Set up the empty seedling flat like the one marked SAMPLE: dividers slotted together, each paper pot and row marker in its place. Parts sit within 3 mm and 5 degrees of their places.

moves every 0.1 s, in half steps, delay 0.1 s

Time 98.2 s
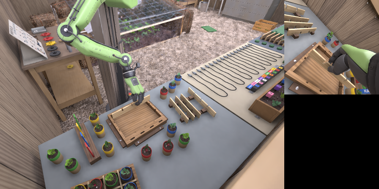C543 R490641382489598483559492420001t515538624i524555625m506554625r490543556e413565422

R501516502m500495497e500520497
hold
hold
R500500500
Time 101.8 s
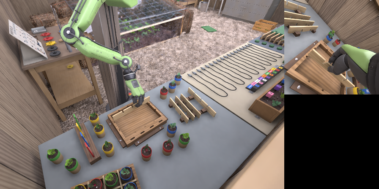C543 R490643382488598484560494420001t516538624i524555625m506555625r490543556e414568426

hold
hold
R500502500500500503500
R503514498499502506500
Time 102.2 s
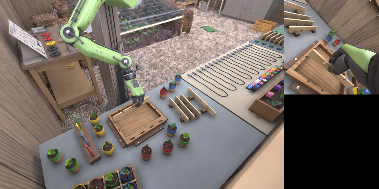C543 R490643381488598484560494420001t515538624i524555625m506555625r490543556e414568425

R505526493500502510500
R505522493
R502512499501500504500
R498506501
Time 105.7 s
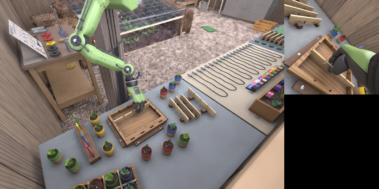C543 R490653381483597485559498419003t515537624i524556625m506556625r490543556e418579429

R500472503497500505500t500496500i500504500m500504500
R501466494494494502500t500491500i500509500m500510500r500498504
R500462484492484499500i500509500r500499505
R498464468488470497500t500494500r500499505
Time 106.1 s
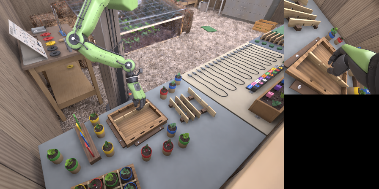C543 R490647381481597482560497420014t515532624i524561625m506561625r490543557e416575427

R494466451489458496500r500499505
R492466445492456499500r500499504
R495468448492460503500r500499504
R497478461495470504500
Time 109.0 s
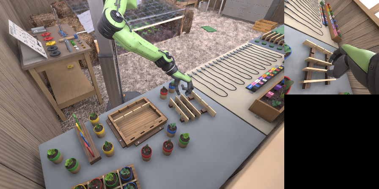C543 R557636397509594467600491499026t515526624i524567625m506567625r490541566e468547401

B500500572
B500500567
B500500561
B500500553
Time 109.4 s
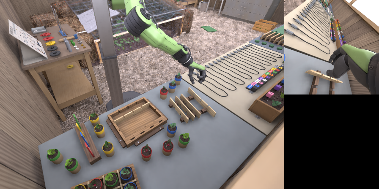C543 R581636421516594469597490520026t515526624i524567625m506567625r490541566e494547406

B500500543
R500500498 B500500533
B500500522
B500500511
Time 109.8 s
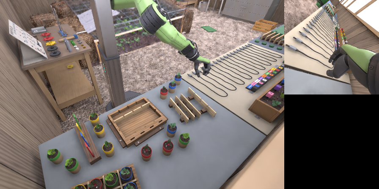C543 R593636437519594471594491532026t515526624i524567625m506567625r490541566e510547412

R498500498
hold
hold
hold
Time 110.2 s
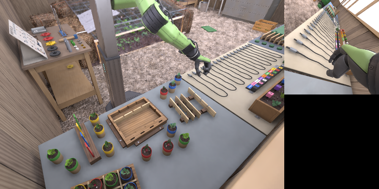C543 R593636438519594472594491533026t515526624i524567625m506567625r490541566e512547413

R500500500
R498504490498498502500
R494510475497494504500
R490518456497492506500
R487524437497490508500
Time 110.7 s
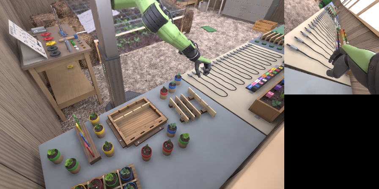C543 R593637436519594471593492535026t515526624i524567625m506567625r490541566e512546413

R480530418497488510500
R474530407499488510500
R471524413503492507500
R472520429505496505500
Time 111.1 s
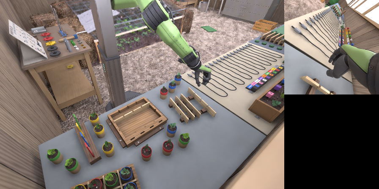C543 R589643419515594471590499543026t515526624i524567625m506567625r490541566e512543412

R477516452504500501500
R484512471504504501500
R492506487
hold
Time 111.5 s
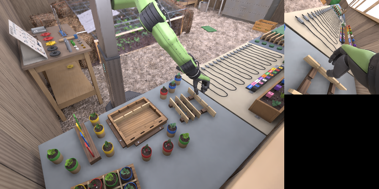C543 R584647407514596475590499543026t515526624i524567625m506567625r490541566e509545412

hold
hold
R500500502
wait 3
R495500493504500501500t500504500i500496500m500496500
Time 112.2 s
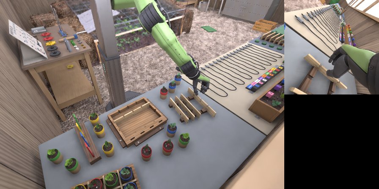C543 R583647407513596475590499543026t515526624i524567625m506567625r490541566e509546412

R490500486506500501500
R491506491500500500500t500501500i500499500m500499500
R496516499494502497500t500506499i499498500m500498499r500500499
R497524504489502492500t500501500i500499500m500499500r500499500
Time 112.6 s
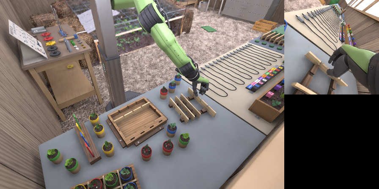C543 R582648405513596476590498543020t515529624i524564625m506564625r490541566e508546412

R499528506487500492500t500505499i500498500m500497500
R499526504491500495500t501509498i500495499m500495499r500500497
R500520502493500495500t500498500i500500501m500501500r500500501
R500510502i500501501r500500501
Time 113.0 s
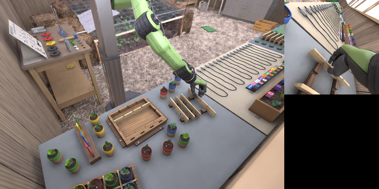C543 R582654406518593469591497542009t516537623i524561625m506560624r490540564e504554415

Rm500503501
R500500500i500501500
hold
hold
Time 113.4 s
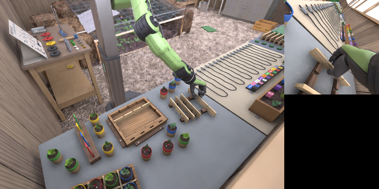C543 R582655406518593467590497543018t515530624i524563626m506563625r490540566e503557416

hold
hold
hold
hold
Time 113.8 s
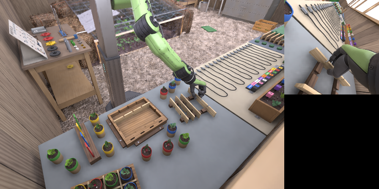C543 R582655406518593467590497542018t515530624i524563626m506563625r490540566e503557416

hold
hold
hold
hold
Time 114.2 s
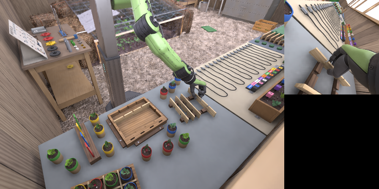C543 R582655406518593467590497542018t515530624i524563626m506563625r490540566e503557416

hold
hold
Rt500501501i500497500m500498500
Rt500504501i500494500m500495500
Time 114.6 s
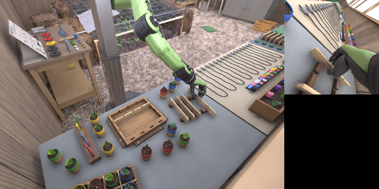C543 R582655406518593467590497543018t515530624i524563626m506563625r490540566e503557416

Rt500505500i500494500m500495500
Rt500506500i500494500m500495500
Rt500506500i500494500m500495500
Rt500505500i500494500m500495500
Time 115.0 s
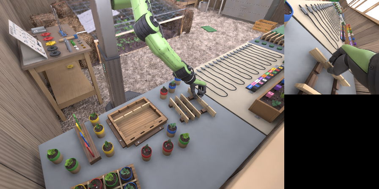C543 R582655406518593467590497543006t515536625i524556626m506557625r490540566e503557416

Rt500501500i500498499m500495500
Rt500505498i499496498m500499499
Rt501511496i498494497m499498498r500501498
Rt501516494i498492497m499496497r500500497
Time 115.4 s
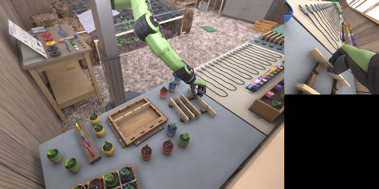C543 R582655406518593467590497543003t515536625i524554626m507554626r490540566e503557416

Rm499494497r500500497
R500494500500500502500r500500497
R500488500t502513496r500500497
R500480500499500504500r500500497
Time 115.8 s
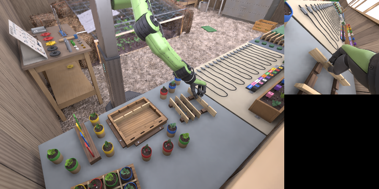C543 R582654406518593467591498542001t515538624i524554626m506555625r490540562e503556415

R502474498501498506500
R506470503501506506500r500501497
R510472512501520506500
R513474522499534504500
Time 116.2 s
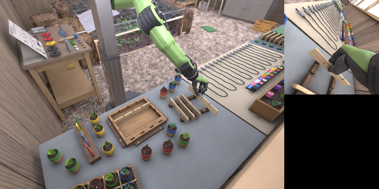C543 R583649406512594467592501539001t515538625i524554626m506555625r490541558e507548413

R509470532498546500500r500501498
R500464538498548498500
R491458543499546496500
R484460542499536494500
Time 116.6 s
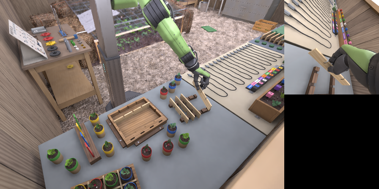C543 R583642413502594465600501508001t515538625i524554626m506555625r490542556e513540412

R480466539499526496500
R483476530499518496500
R489486519498510498500
R493494509500504500500
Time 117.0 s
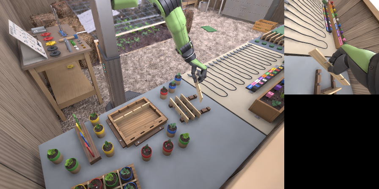C543 R580635421499593464599497489001t515538625i524554626m506555625r490542556e522530413

R495498503500502500500
hold
hold
hold
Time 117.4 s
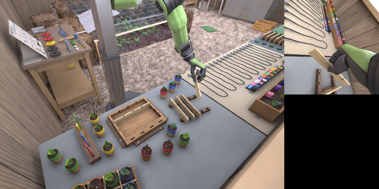C543 R579635421499593464599497488001t515538625i524554626m506555625r490542556e525529414

B500500496
B500500485
B500500469
R498500498 B500500455
B500500444
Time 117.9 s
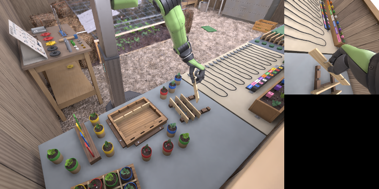C543 R575635416497593464599497484001t515538625i524554626m506555625r490542556e520529411

R498500498 B500500436
B500500430
B500500428
B500500428
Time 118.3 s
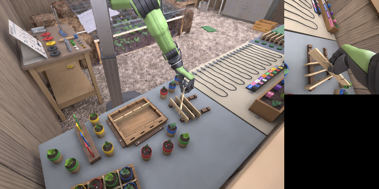C543 R552635395490593465594497465001t515538625i524554626m506555625r490542556e498529401

B500500431
B500500436
B500500445
B500500457
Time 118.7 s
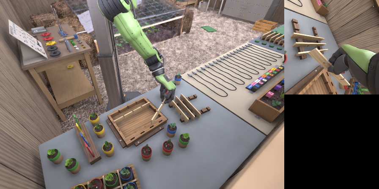C543 R524635378483593468584497446001t515538625i524554626m506555625r490542556e471529395

B500500470
B500500484
R503498503
hold
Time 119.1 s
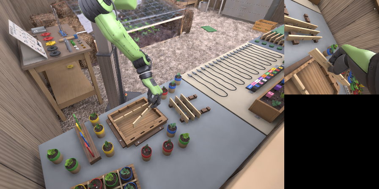C543 R509635372480593470579497438001t515538625i524554626m506555625r490542556e459529394

hold
hold
hold
R493502499499504498500
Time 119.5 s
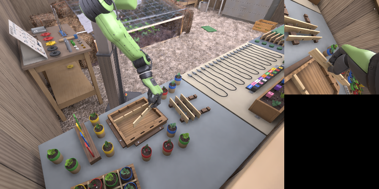C543 R510635372480593470579497438001t515538625i524554626m506555625r490542556e459529394

R486506497497508499500
R475516497497514497500
R466526497497520497500
R462536492495528498500
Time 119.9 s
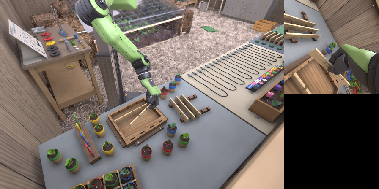C543 R507636372479593469575495434001t515538625i524554626m506555625r490542556e452534396

R465538489496532500500
R476528490497526499500
R488514492497518499500
R496506495497510499500
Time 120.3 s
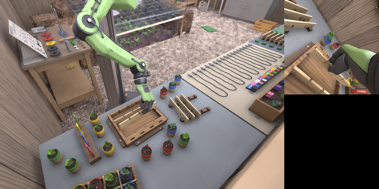C543 R499644370474592472559492420001t515538625i524554626m506555625r490542556e441551405

hold
hold
hold
hold
hold
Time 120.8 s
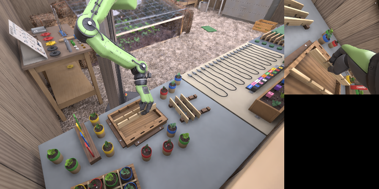C543 R498645369473592472556492417001t515538625i524554626m506555625r490542556e440554406

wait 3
R504508500502500499500
R506516500504500498500
R504514498
R501508497
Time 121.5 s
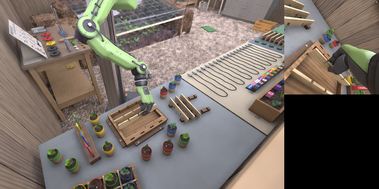C543 R499647369474593474556492417001t515538625i524554626m506555625r490542556e440556407

R501504502
R498502505
R495502504500500500500
hold
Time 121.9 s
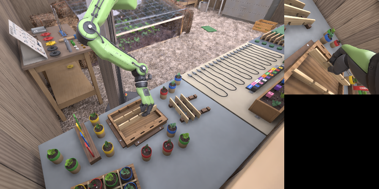C543 R499648369474593474556493417001t515538625i524554626m506555625r490542556e440557408

R496502500500500500500
R497504499
R499504498
R501504497
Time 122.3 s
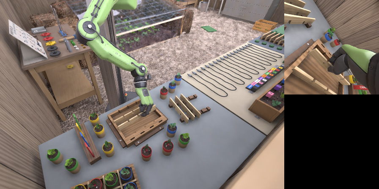C543 R498649369473593475556493417001t515538625i524553626m506555625r490542556e440558408

R503504497500500500500
hold
R503502501
R502502504499500503500
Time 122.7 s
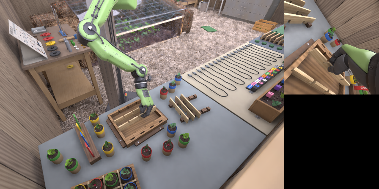C543 R498650369473593475556494417001t515538625i524553626m506555625r490542556e440559409

hold
R501500502
hold
hold
hold
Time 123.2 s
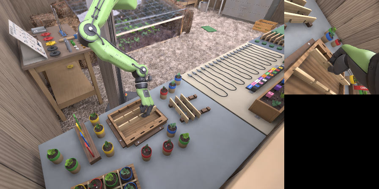C543 R499650369472593475556494417001t515538625i524553626m506555625r490542556e440560409

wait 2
R500504500
R500516500e500516500
R501526502e499526498
R501526502e500526500
R500514500
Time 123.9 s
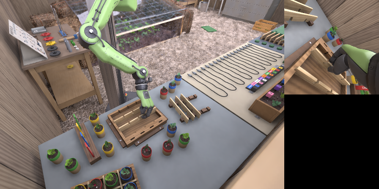C543 R499653369472593475556494417001t515538625i524553626m506555625r490542556e440563409

hold
hold
hold
R500500500t501512496r500501500
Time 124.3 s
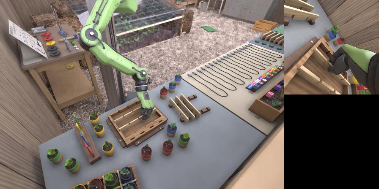C543 R499655369472593475556494417001t515538625i524553626m506555625r490542556e440565409

R500498500t500505499i499497499m500498499
R500492500499500503500t500499500i500501500m500501500r500499500
R501486502497498503500t500498500i500502500m500502500r500499500
R502476504496496506500t500497500i500503500m500503500
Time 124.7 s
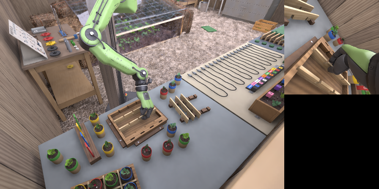C543 R499654369472592474556494417003t514537625i524554626m506555625r490543556e440565409

R502470504492496508500t500497500i500504500m500504500
R504468498490508502500t500491500i500511500m500510500r500499504
R508470492489524494500i500511500m500509500r500499505
R515478483490542480500r500499505
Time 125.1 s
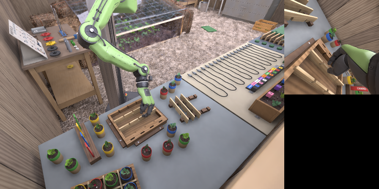C543 R499648369469590470555492417013t514532625i524560626m506561625r490541557e441561407

R516488476490554470500r500499506
R519492473490560465500
R519494473490560465500
R517494473489554468500r500500502
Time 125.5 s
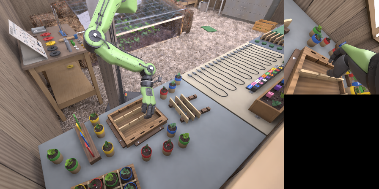C543 R503645365476593473518477404026t514526625i524568626m506567625r490540564e445568409

R514494477491546473500
R509496485494534481500
R505498491495522487500
R502498495
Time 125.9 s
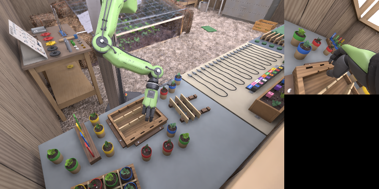C543 R506645360486596474479472406026t514526625i524568626m506567625r490540566e452575412

hold
hold
R501498502500500500500
hold
